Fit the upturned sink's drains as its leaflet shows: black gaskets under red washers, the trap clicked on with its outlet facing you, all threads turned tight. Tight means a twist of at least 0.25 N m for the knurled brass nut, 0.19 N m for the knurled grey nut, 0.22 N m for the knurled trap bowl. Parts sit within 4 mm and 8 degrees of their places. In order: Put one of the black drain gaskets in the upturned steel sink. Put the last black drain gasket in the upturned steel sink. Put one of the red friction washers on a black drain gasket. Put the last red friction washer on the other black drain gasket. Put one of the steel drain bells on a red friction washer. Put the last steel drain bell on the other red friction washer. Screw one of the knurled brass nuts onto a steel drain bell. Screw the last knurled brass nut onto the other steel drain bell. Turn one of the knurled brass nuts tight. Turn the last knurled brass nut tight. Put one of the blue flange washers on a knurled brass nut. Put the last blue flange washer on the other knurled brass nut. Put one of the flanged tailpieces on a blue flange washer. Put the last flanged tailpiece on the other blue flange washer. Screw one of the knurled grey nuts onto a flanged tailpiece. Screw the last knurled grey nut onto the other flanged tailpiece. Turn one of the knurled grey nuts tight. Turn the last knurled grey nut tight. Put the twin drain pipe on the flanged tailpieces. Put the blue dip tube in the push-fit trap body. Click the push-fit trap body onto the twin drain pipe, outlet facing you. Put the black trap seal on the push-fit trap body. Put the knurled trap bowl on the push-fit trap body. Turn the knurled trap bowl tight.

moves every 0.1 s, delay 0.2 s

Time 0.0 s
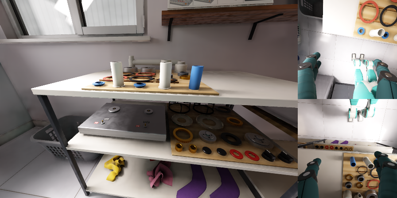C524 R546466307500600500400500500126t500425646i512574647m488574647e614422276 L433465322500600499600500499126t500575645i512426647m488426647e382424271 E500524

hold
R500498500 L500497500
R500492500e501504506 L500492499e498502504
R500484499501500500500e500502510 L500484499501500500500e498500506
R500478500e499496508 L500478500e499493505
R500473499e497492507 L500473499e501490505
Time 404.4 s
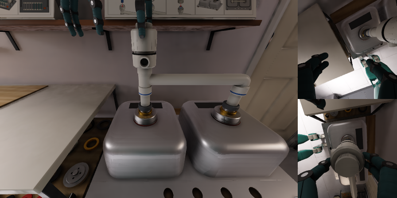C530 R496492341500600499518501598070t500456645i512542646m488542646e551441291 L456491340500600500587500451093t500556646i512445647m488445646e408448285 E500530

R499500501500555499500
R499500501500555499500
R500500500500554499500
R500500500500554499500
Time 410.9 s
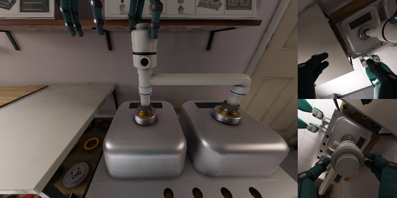C530 R496492341500600500446500584084t500449645i512550646m488550646e552442291 L456491340500600500587500451093t500556646i512445647m488445646e408448285 E500530

Ri500495500m500495500
Ri500495500m500495500
Rt500502500i500499500m500495500
Ri500497500m500497500
Rt500512500i500490500m500491500
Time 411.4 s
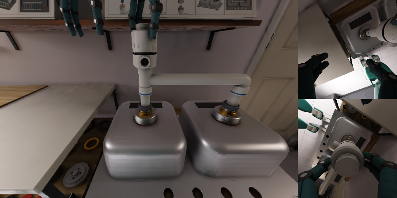C530 R496492341500600500446500584072t500454645i512543646m488543647e552442291 L456491340500600500587500451093t500556646i512445647m488445646e408448285 E500530

Rt500521498i500484499m500485499
Rt500522497i500483498m500483498
R500501500500504500500t500524496i500480497m500481497
R500501500500523500500m500480497
R499500500500543500500
R499500500500552500500
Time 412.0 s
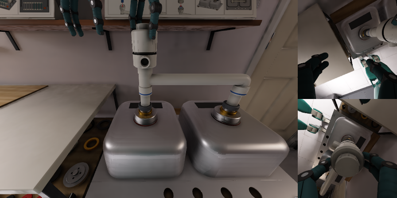C530 R496492341500600500452500588069t500456646i512542646m488543646e552442291 L456490340500600500587500451093t500556646i512445647m488445646e408448285 E500530

R499501500500554500500
R499501500500554500500e498494498
R499500500500554499500
R499500500500555499500
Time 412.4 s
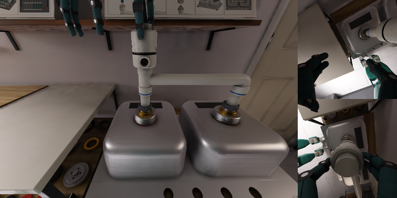C530 R496492341499600500536501593069t500456646i512542646m488542646e551441291 L456491340500600500587500451093t500556646i512445647m488445646e408448285 E500530

R499501500500555500500
R499500501500554500500
R500500501500554499500
R500501500500554499500
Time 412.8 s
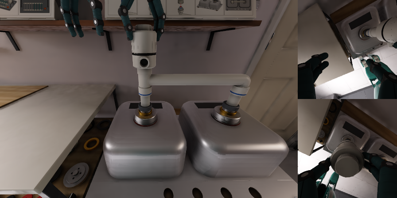C530 R496493342499600499593501537069t500456646i512542646m488542646e550439290 L456491340500600500587500451093t500556646i512445647m488445646e408448285 E500530

R500501500500554499500
R500500501500555499500
R500500501500555499500
R500501500500554499500e497493497
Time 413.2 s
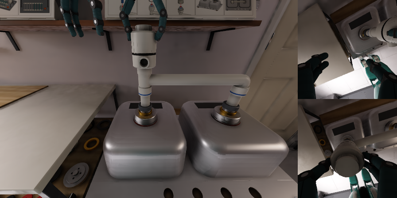C530 R496493342499600499591500458069t500456646i512542646m488542646e550438290 L456491340500600500587500451093t500556646i512445647m488445646e408448285 E500530

R500501500500554499500
R501501500500554499500
R501501500499554500500
R501501500499554500500
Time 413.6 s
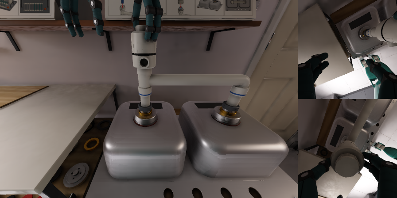C530 R496493342499600500531500405069t500456645i512542646m488542646e549436289 L456491340500600500587500451093t500556646i512445647m488445646e408449285 E500530

R501500500500555499500
R501500500500555499500
R501501500499554500500
R501501500499554500500
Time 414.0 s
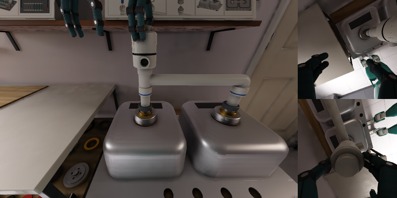C530 R496493342500600500452500412069t500456645i512542646m488542646e548434288 L456491340500600500587500451093t500556646i512445647m488445646e408449285 E500530

R501500499500554499500
R501500499500555500500e497490496
R501500499500555500500
R500500500500554500500
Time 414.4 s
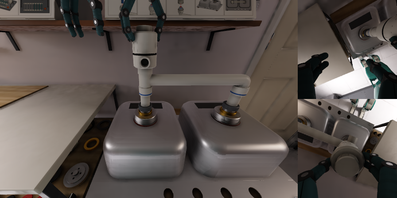C530 R496493342500600500406500465069t500456645i512542646m488542646e547432287 L456491340500600500587500451093t500556646i512445647m488445646e408448285 E500530

R500500500500550500500
R500500500500532501500
hold
R501500500500502500500
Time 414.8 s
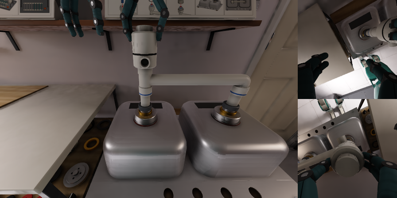C530 R496493341500600500409500541069t500456645i512542646m488542646e545428285 L456491340500600500587500451093t500556646i512445647m488445646e408448285 E500530

hold
hold
R500500500500499501500t500518498i500485499m500485499
Rt500506500i500495500m500495500
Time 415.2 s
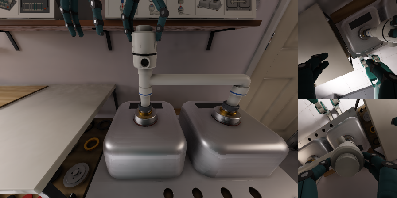C530 R496493341500600500410500543069t500456645i512542646m488542646e545428285 L456491340500600500587500451093t500556646i512445647m488445646e408448285 E500530

R500500500500498500500t500499500i500501500m500501500
R500500500500494500500t500498500i500502500m500502500
R500500500500478500500t500497500i500503500m500503500
R500500501500461501500t500496500i500504500m500504500
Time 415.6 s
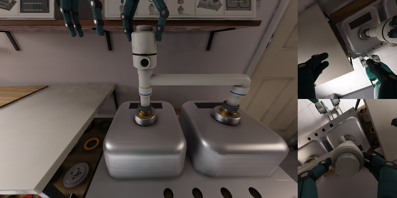C530 R496493341500600500408500539073t500454646i512544647m488545647e546429285 L456491340500600500587500451093t500556646i512445647m488445646e408448285 E500530

R500501501500452501500t500494500i500506500m500506500
R500501501500451500500t500496500m500504500
R500500500500451500500
R499500500500451500500
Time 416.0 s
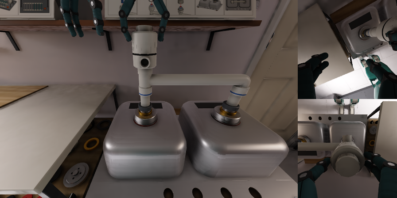C530 R496493342499600500401499483082t500449646i512549647m488549647e547430286 L456491340500600500587500451093t500556646i512445647m488445646e408448285 E500530

R500500500500450500500
R500500500500450501500
R500500501500451501500
R499500501500451500500
